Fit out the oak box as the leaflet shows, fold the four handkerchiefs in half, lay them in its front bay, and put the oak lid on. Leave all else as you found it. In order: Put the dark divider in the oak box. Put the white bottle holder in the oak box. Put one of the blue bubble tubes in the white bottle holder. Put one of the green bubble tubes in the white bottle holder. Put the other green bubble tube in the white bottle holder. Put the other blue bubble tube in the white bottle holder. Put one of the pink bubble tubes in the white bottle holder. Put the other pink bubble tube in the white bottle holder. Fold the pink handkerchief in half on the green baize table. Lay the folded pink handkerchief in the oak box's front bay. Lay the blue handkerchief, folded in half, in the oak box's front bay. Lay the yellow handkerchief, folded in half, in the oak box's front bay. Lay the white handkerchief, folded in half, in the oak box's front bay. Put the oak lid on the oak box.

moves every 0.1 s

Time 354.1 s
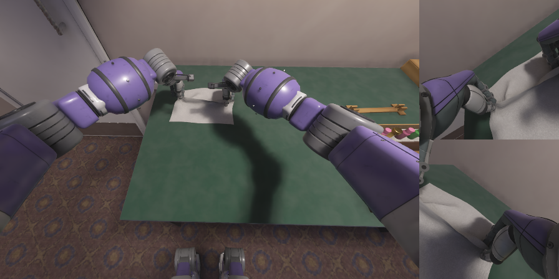C558 R517628380500600501499499600009t515523624i521548625m504547625r487547622e562569296 L469619377500600500501500400000t516459625i524448626m503454624r487453621e423564293 E500558

Rt501522495i499491496m500496497
Rt503532490i499486494m500493496
Rt503528489i499487493m501493496
Ri499486493
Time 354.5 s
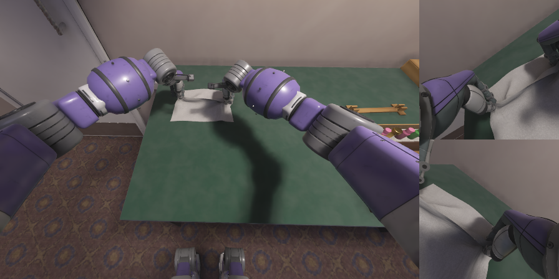C558 R517629380500600500499500600000t515534623i519546624m505545624r487547622e562569295 L469619377500600500501500400000t516459625i524448626m503454624r487453621e423564293 E500558

Rt503525490i500485493
hold
hold
hold
R501495500t502526490 L500496500
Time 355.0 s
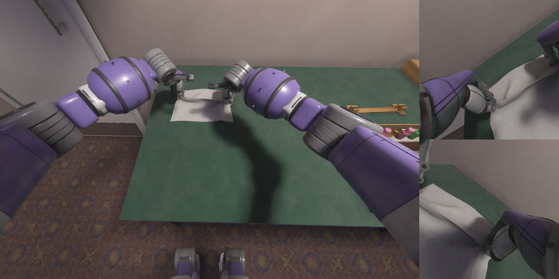C558 R517629380500600501499499600000t516534623i521545624m507545624r487547622e562569295 L469619377500600500501500400000t516459625i524448626m503454624r487453621e423564293 E500558

R501488499e507493502 L500492500
R501483499 L500490500
R501482499 L500490500
R502482499 L500490500
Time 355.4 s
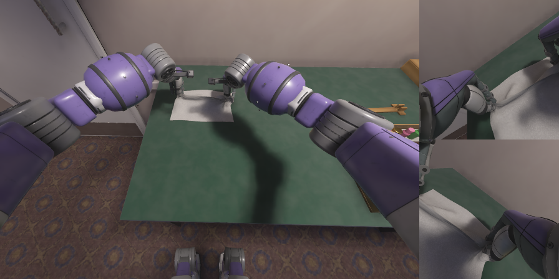C558 R518623380500600501500499600000t516534623i521546624m507545624r487547622e565566296 L469615377500600500501500400000t516459625i524448626m503454624r487453621e422563293 E500558

R501481499 L500490500
R501481498 L500490500
R501481498 L500490500
R501480499 L500490500
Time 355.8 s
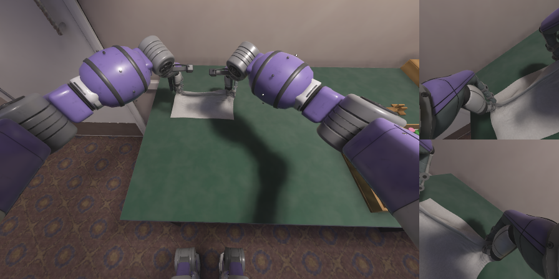C558 R518615379500600501500499600000t516534623i521546624m507545624r487547622e568564297 L469611377500600500501500400000t516459625i524448626m503454624r487453621e422561294 E500558

R500480499 L500491500
R500483498 L500491500
R500487498 L500492500e498493502
R500493499 L500495500
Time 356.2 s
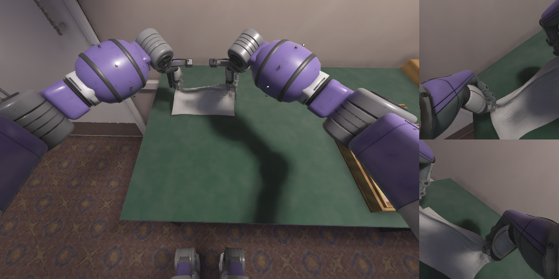C558 R518607379500600501499499600000t516534623i521546624m507545624r487547622e569561297 L470607377500600500501500400000t516459625i524448626m503454624r487453621e421559294 E500558

hold
hold
hold
hold
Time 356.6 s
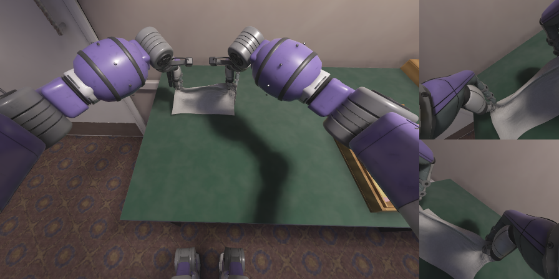C558 R518607379500600501499499600000t516534623i521546624m507545624r487547622e569561297 L470607377500600500501500400000t516459625i524448626m503454624r487453621e421559294 E500558

hold
hold
hold
hold
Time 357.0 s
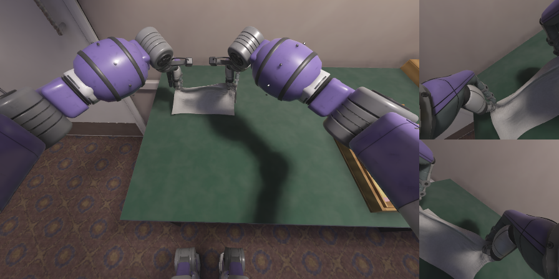C558 R518607379500600501499499600000t516534623i521546624m507545624r487547622e569561297 L469607377500600500501500400000t516459625i524448626m503454624r487453621e421559294 E500558

hold
hold
hold
R500493499 L500494500
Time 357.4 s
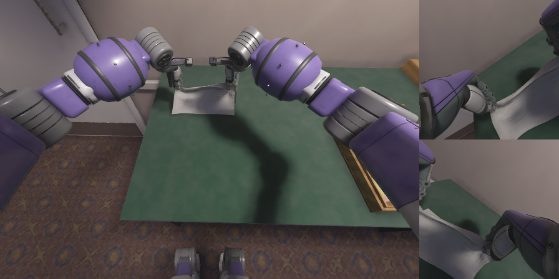C558 R518607379500600501499499600000t516534623i521546624m507545624r487547622e569561297 L469607377500600500501500400000t516459625i524448626m503454624r487453621e421559294 E500558

R501486498 L500486499
R502479497 L499478498
R502475495e508488503 L499474496
R502473491 L500472492
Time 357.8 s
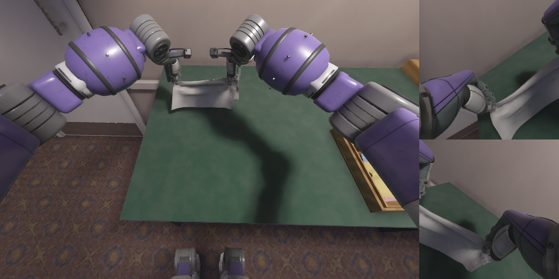C558 R519599377500600501499499600000t516534623i521546624m507545624r487547622e572558298 L469599376500600500501500400000t516459625i524448626m503454624r487453621e419556295 E500558

R502473485 L500473486
R501477478 L500477479
R501480472 L500480472
R501483468 L500483468e483494492
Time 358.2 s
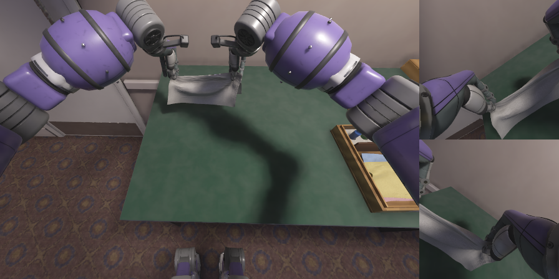C558 R519589369500600501500499600000t516534623i521546624m507545624r487547622e578555297 L469589368500600501501501400000t516459625i524448626m503454624r487453621e414553293 E500558

R501483467 L501483467e484493492
R501483467 L501484468e486494493
R501484467 L501484468
R501484467 L501484467
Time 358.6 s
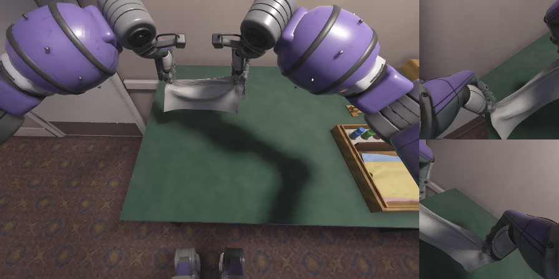C558 R520582354500600501500499600000t516534623i521546624m507545624r487547622e584555294 L470582354500600501501501400000t516459625i524448626m503454624r487453621e407551289 E500558

R501484469e511493496 L500483469
R501486473 L500486474
R501488477 L501489478
R501492484 L501492484
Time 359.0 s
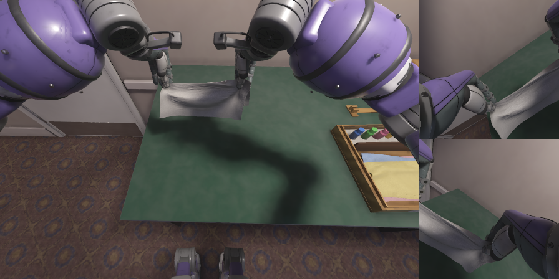C558 R520576344500600501500499600000t516534623i521546624m507545624r487547622e588553293 L470576344500600501501501400000t516459625i524448626m503454624r487453621e404549287 E500558

R501495490 L500494490
R500497495 L500497495
hold
hold
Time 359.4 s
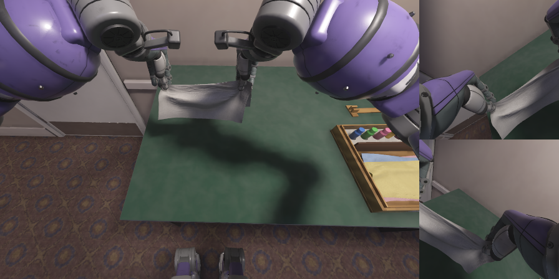C558 R520574340500600501500499600000t516534623i521546624m507545624r487547622e588552292 L470574340500600500501500400000t516459625i524448626m503454624r487453621e403549287 E500558

hold
hold
hold
hold
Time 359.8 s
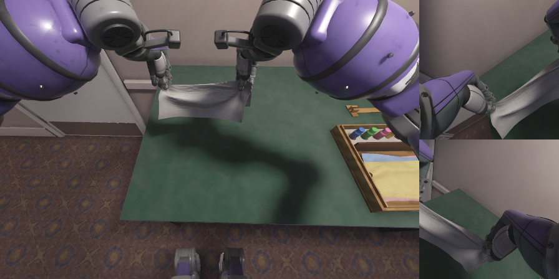C558 R520574340500600501500499600000t516534623i521546624m507545624r487547622e588552292 L470574340500600500501500400000t516459625i524448626m503454624r487453621e403549287 E500558

hold
hold
hold
hold
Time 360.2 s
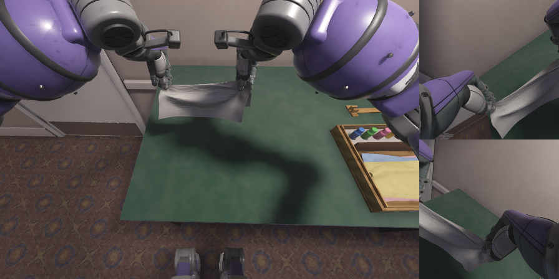C558 R520574340500600501500499600000t516534623i521546624m507545624r487547622e588552292 L470574340500600500501500400000t516459625i524448626m503454624r487453621e403549287 E500558

B500499500
B499498500
B498496500
B498493500
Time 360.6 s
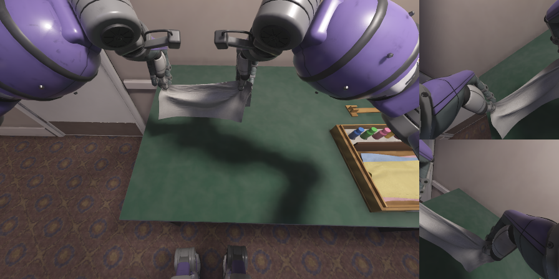C558 R520574340500600501500499600000t516534623i521546624m507545624r487547622e588552292 L470574340500600500501500400000t516459625i524448626m503454624r487453621e403549287 E500558

B497490500
B497488500
L500500500 B496486500
B495484500
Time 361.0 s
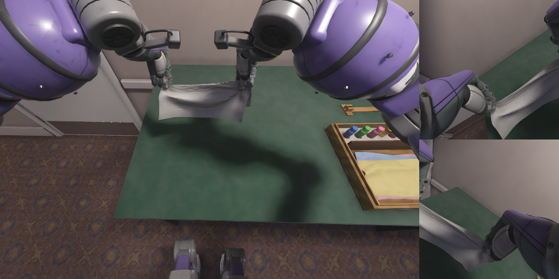C558 R520574340500600501500499600000t516534623i521546624m507545624r487547622e588552292 L470574340500600500501500400000t516459625i524448626m503454624r487453621e403549287 E500558

B494482500
B494480501
B493478501
B492476500
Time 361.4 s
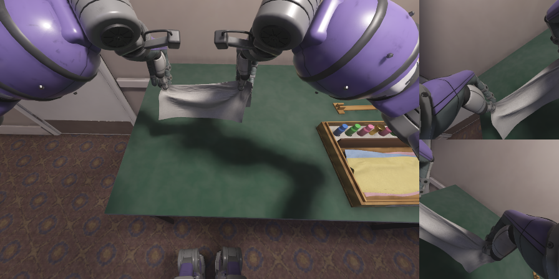C558 R520574340500600501500499600000t516534623i521546624m507545624r487547622e588552292 L470574340500600500501500400000t516459625i524448626m503454624r487453621e403549287 E500558

B492474500
B491472500
B491471500
B490469500
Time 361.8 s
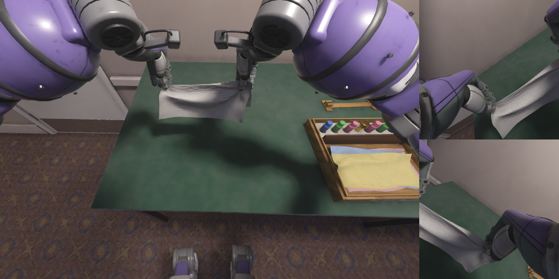C558 R520574340500600501500499600000t516534623i521546624m507545624r487547622e588552292 L470574340500600500501500400000t516459625i524448626m503454624r487453621e403549287 E500558

B490467501
B489466501
B489465500
B489464500
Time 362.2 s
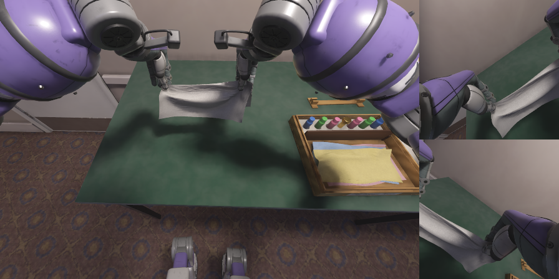C558 R520574340500600501500499600000t516534623i521546624m507545624r487547622e588552292 L470574340500600500501500400000t516459625i524448626m503454624r487453621e403549287 E500558

B489463501
B488462501
B487460500
B487460500
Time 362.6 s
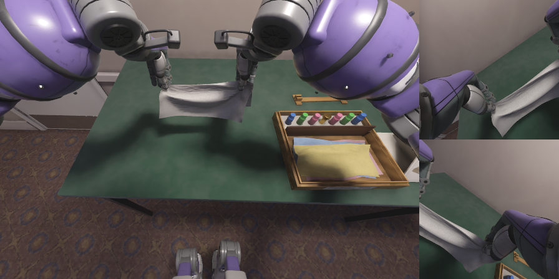C558 R520574340500600501500499600000t516534623i521546624m507545624r487547622e588552292 L470574340500600500501500400000t516459625i524448626m503454624r487453621e403549287 E500558

B487459500
B488459501
B488459501
B487458501
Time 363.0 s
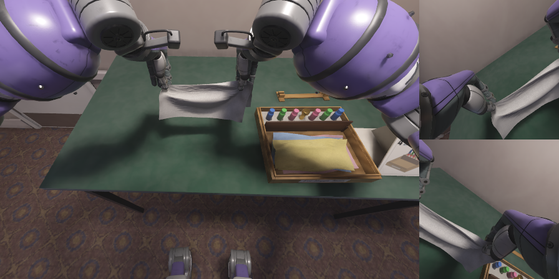C558 R520574340500600501500499600000t516534623i521546624m507545624r487547622e588552292 L470574340500600500501500400000t516459625i524448626m503454624r487453621e403549287 E500558

B486458500
B487458500
B487459500
B487460501
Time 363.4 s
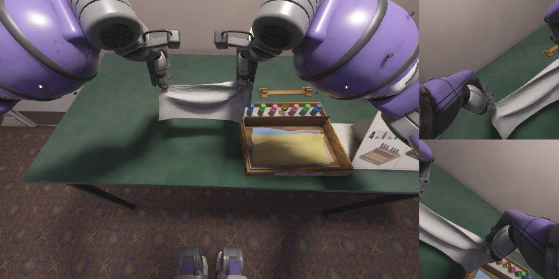C558 R520574340500600501499499600000t516534623i521546624m507545624r487547622e588552292 L470574340500600500501500400000t516459625i524448626m503454624r487453621e403549287 E500558

B487460501
B488459501
B488460500
B488461500
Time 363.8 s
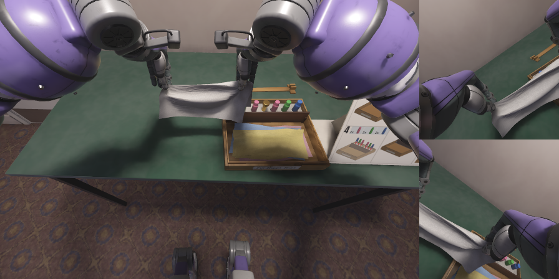C558 R520574340500600501500499600000t516534623i521546624m507545624r487547622e590552292 L470574340500600500501500400000t516459625i524448626m503454624r487453621e406549286 E500558

B488463500
B488463501
B489465500
B489465500
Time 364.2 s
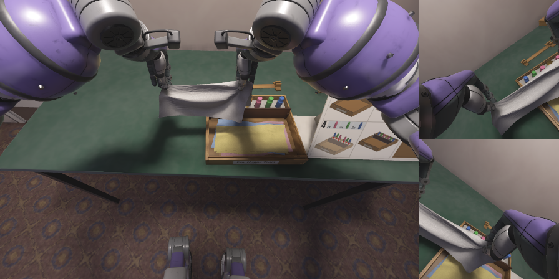C558 R520574340500600501500499600000t516534623i521546624m507545624r487547622e590552292 L470574340500600500501500400000t516459625i524448626m503454624r487453621e405549286 E500558

B490467500
B490469501
B491470501
B491472500
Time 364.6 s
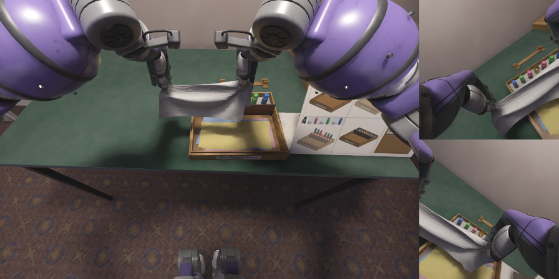C558 R520574340500600501500499600000t516534623i521546624m507545624r487547622e588552292 L470574340500600500501500400000t516459625i524448626m503454624r487453621e403549287 E500558

B492474500
B492475500
B493477501
B493479500
